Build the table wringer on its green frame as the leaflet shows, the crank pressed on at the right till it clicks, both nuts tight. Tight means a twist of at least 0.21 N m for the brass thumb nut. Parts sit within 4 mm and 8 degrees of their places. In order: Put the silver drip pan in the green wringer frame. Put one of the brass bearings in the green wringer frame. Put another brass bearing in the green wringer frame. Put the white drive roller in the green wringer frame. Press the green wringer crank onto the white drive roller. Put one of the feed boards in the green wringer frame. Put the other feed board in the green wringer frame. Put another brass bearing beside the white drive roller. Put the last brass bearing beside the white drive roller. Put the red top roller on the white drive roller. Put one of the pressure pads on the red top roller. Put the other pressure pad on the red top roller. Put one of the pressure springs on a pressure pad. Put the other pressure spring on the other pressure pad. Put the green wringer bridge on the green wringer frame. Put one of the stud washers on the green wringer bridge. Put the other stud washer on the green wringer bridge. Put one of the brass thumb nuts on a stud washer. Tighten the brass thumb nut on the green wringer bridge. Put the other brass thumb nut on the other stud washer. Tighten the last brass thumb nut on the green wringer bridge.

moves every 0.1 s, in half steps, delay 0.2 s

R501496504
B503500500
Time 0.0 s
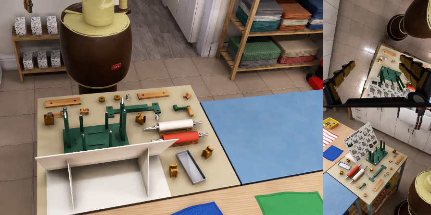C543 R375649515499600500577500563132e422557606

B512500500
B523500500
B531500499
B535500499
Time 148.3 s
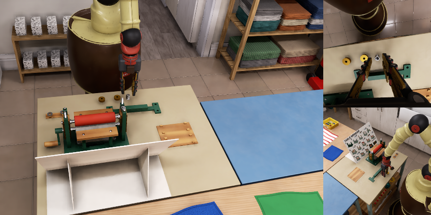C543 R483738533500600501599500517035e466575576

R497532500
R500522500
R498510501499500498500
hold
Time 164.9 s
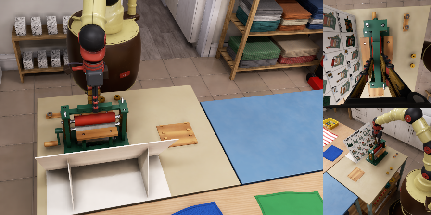C543 R457703465499600500473500596022e453577555

R501498504500500500510
hold
hold
hold
R500496503
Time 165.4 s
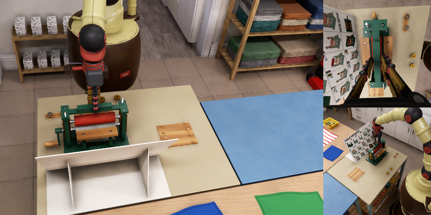C543 R457703466499600500473500596032e453577555

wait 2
R500470503
R498444504500502500507
R490426510500510500500
R478434524500522500500
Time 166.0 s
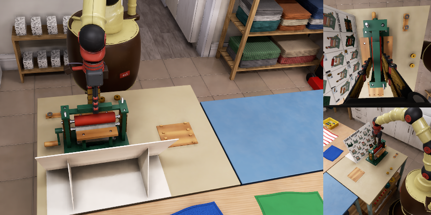C543 R457699465499600500473500596032e452575557

R458464537501536502500
R439504551503544500500
R432538556503552500500
R434550555504558502500
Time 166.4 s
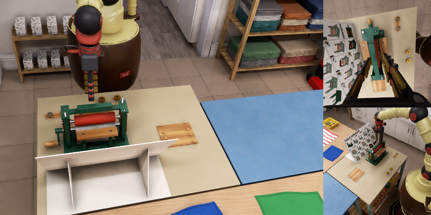C543 R451690471499600500492500600039e449571564

R441558552505560504500
R445558547502558503500
R448560547501558504500
R449560546502558506500
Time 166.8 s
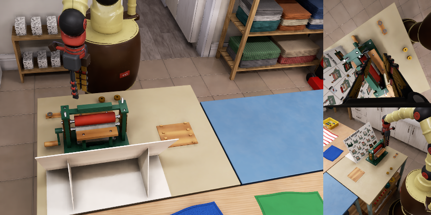C543 R437701481499600503533497595039e444572565

R451566545504560505500
R451570542502560506500
R453578543501558504500
R455578539501554504500
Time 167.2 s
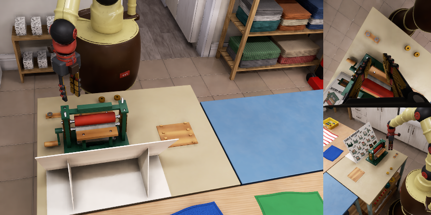C543 R427715490498600505569497572039e440576562

R461574535501546504500
R472566526501536504500
R485548516501522504500
R494530509500512503500
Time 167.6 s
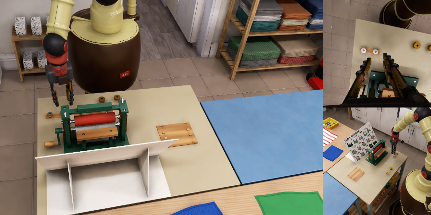C543 R418732497498600507591499542039e434582556

R500510503
hold
hold
R499514506
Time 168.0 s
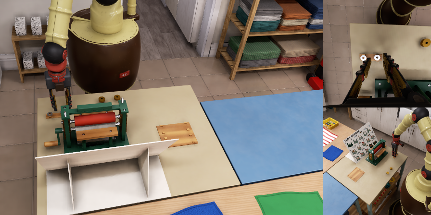C543 R417738499497600507594500535039e433585554

R499530506500500500475
R501534504
R501520502
R501508504
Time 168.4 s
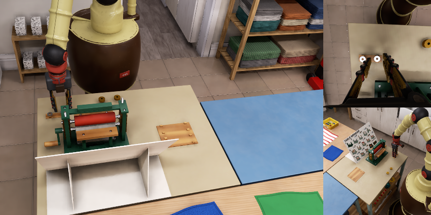C543 R416742499497600507594500535039e433588551

hold
hold
hold
hold
